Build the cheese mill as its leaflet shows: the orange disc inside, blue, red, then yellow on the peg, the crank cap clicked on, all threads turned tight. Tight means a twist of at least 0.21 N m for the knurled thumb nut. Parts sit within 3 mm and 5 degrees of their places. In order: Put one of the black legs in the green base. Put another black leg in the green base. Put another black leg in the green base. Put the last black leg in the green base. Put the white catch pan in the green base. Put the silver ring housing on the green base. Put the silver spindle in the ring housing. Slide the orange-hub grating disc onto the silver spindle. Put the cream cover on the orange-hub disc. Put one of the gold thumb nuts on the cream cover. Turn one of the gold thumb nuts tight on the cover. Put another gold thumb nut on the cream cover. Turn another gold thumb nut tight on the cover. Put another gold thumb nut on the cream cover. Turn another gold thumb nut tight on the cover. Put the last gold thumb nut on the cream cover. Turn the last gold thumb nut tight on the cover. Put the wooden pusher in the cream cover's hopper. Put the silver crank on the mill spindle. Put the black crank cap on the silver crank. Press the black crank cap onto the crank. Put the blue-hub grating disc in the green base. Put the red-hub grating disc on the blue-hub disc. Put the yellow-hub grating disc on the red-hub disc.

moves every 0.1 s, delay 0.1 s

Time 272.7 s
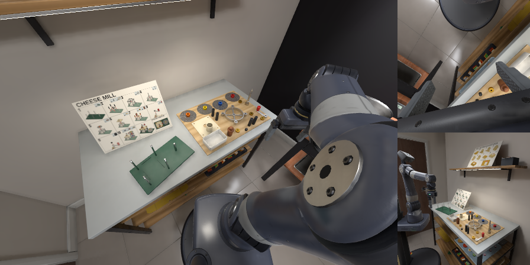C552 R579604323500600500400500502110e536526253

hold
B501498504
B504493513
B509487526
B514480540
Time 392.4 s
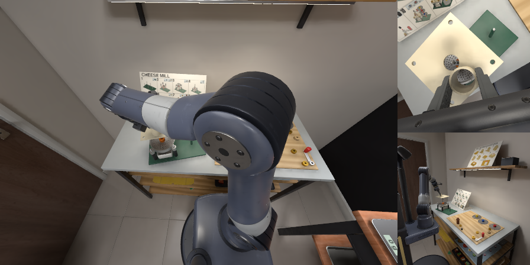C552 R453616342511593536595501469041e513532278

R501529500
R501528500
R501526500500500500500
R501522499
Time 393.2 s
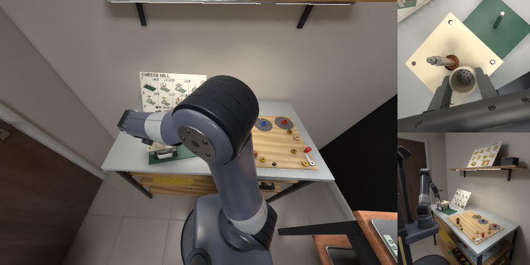C552 R453636342511593536595500469041e507536282

hold
hold
hold
R501503499
R501506499
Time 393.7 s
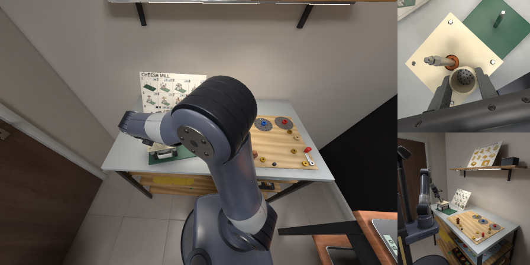C552 R453637342511593536595500469041e506536282

R501507500
R501506500
hold
hold
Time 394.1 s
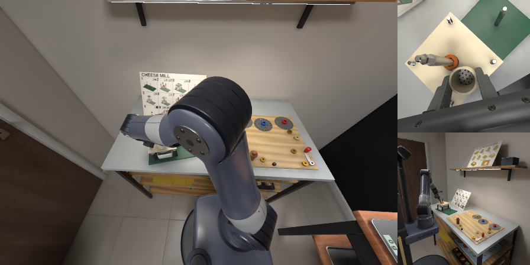C552 R453640342511593535595500469041e505536283

R501500500500500500516
hold
hold
hold
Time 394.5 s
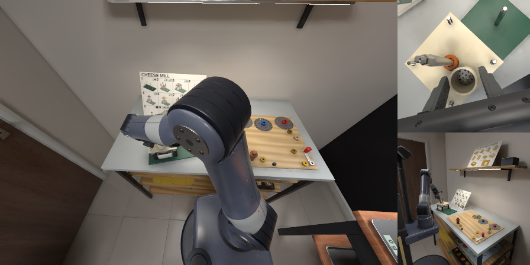C552 R454640342512593535595500469057e505537283

R501498499
R501490499
R502481499
R506474498
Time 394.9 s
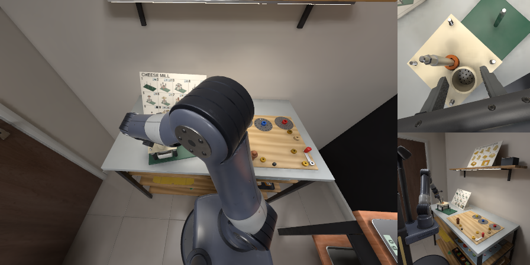C552 R454637342511593536595500469057e506536283

R514473496500501500500
R529482492499503501500
R544492487497505501500
R554501485496506501500
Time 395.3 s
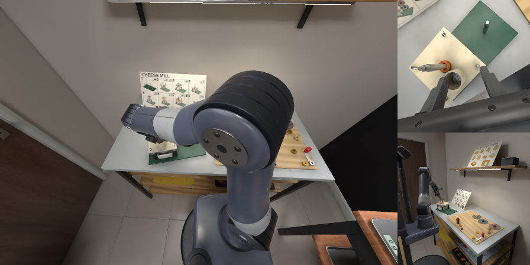C552 R463628339512593534594501466057e514532278

R559506484496507501500
R560508484496508502500
R560508485495509502494
R560508486495510502500
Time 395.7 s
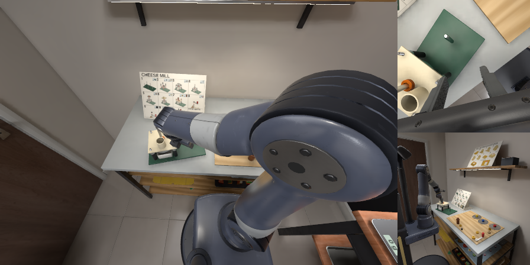C552 R492631332512596525589501454055e533527267

R559508488495510502492
R561508490495510503500
R561508493495510503497
R561508495495510503500
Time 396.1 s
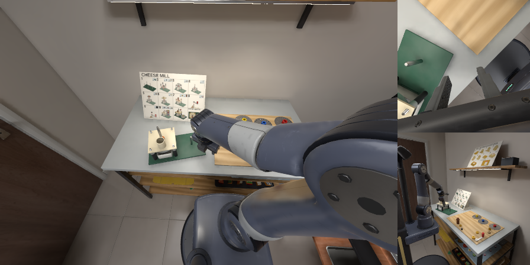C552 R514635328511598517582501442044e540526260

R560508498496510503500
R560508500496510503500
R560508502496510503500
R561508505496509502500
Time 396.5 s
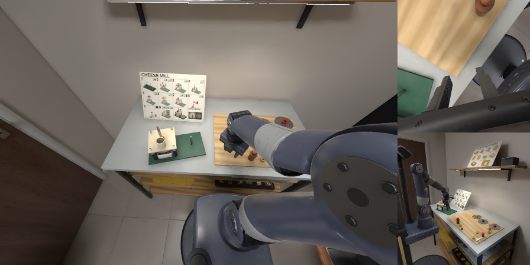C552 R544639328506599508570501429044e540526258

R561508506496509502500
R562508507496509503500
R560509508497507503500
R558512508498506502500
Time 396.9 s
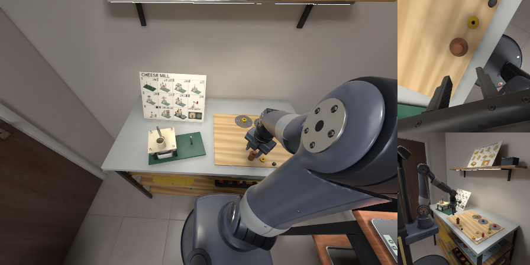C552 R567642330502600503562501421044e543527268

R553517508498506501500
R537525506499504501500
R522531504
R509527503
